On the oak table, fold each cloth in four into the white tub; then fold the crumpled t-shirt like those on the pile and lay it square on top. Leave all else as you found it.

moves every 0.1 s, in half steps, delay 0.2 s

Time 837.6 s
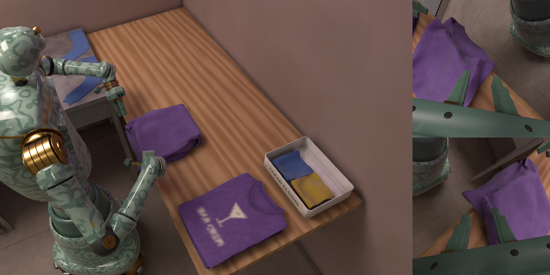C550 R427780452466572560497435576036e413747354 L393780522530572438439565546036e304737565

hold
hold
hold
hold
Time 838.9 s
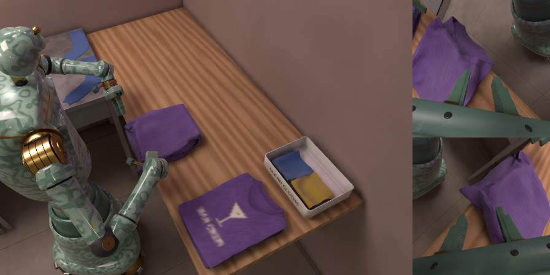C550 R432778451468570563509436576048e414745354 L392779523532572438438565544036e302736565

R555484502497528525506
R555484502497528522500
R555484502497528522506
R551490507497526525500
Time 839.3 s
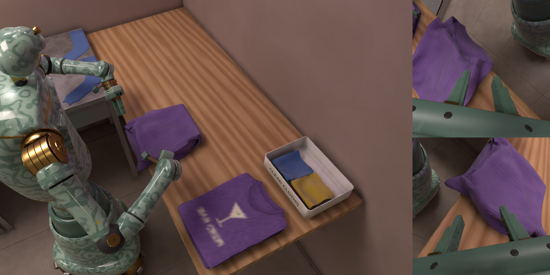C550 R444774452468566568536442573060e420743356 L392779523532572439438565544036e302736565

R548498512497524525506
R547502513497522525500
R547500513497522525506
R548500514496522524500
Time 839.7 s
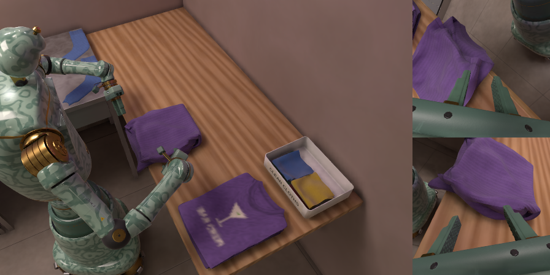C550 R455773453470562572559452566072e424742359 L392779523532572439438565544036e302736565

R547500516496522524506
R546502515497522525500 L500500500
R547502513497522525506
R547500513496522524500
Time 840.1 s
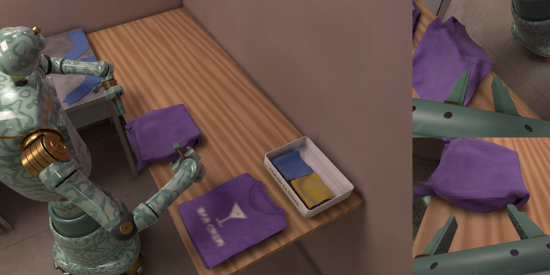C550 R464773456470560575574465558084e429741365 L392779523532572439438565544036e303736565

R544500514497520522500
R529500508498512513500
R510500502
hold
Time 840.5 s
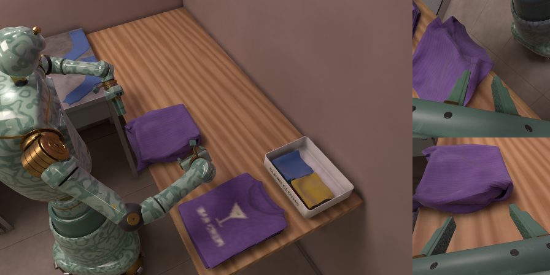C550 R475774459471556578588483544090e433740372 L392779523532572439438565544036e303736565

hold
L494500491500488493503
L490502483500476486507e442504474
L483502479501470481500
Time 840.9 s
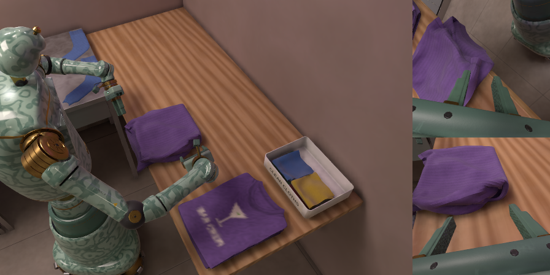C550 R476774460472555578589485543090e434740374 L392779523532572438438565544036e303736565

L485502480501472481503
L487502481501472481500
L488500482500472483504
L487500481500472483500
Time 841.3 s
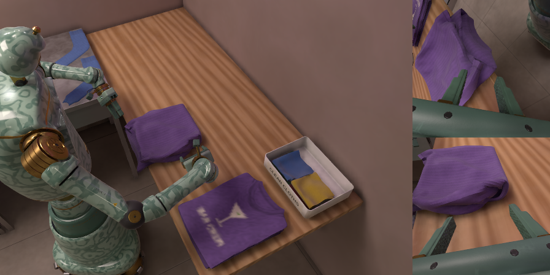C550 R476774460472555578589485543090e434740374 L389780520549568446439571535046e290737559

L485502480501472481505
L491510474501472481500e444536392
L499520470501470481505
L503524468500470483500
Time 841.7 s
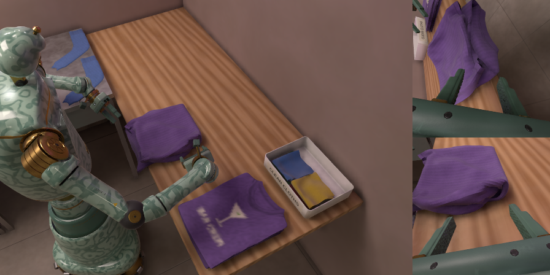C550 R476774460472555578589485543090e434740373 L386780516569560459443580521055e277740545

L501524467500472483505
L501526467501472481500
L500524466501470481505
L499524467500470483500
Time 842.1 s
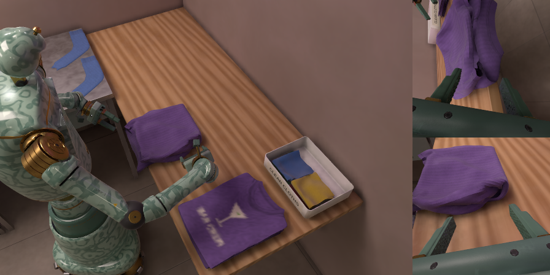C550 R476774460472556578589485543090e434740373 L386785509583550475451586511065e270747520

L499522470501474484500
L499514480501484491500
hold
hold
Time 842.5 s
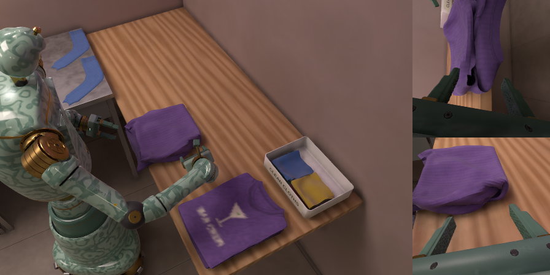C550 R476774460472556578589485543090e434740373 L386790502592539494461592502070e267747500

L499500502500500500500
hold
hold
R468498490499504487493
R436496480500506473487
